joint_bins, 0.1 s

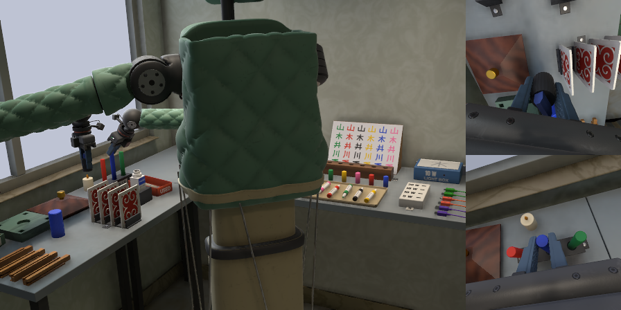R joints 62 0 -81 81 37 -58 -142, 788 387 175, 45 49 -75, 73 -68 0, 18. L joints 1 79 -14 129 73 -87 156, 519 482 207, 0 0 -100, -90 -43 1, 34. Torso joints 874. Base. Camera -1462 374 771, 93 -22 -28, -24 -97 -5

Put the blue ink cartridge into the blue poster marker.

130 128 131 131 130 123 127 34 128 128 128 128 128 128 128 57 128 128 128 128
